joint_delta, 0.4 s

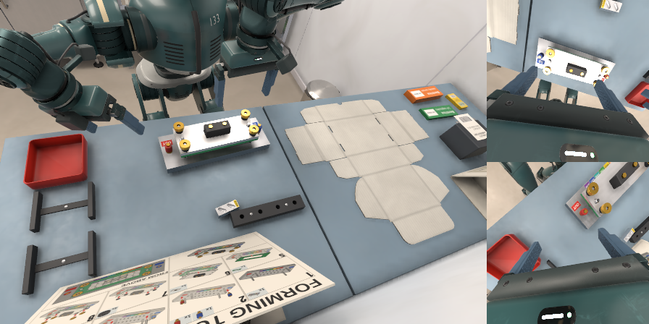R joints 98 71 -68 109 -56 103 82, 361 -272 1002, -7 40 -91, 57 77 29, 110. L joints 130 12 -98 79 -52 98 -113, 417 7 1071, 0 0 -100, 0 -100 0, 110. Torso joints 254. Base. Camera 769 -238 1440, -43 36 -83, 45 88 16

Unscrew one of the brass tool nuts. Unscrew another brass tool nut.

R613438390499487506770500 B500500500
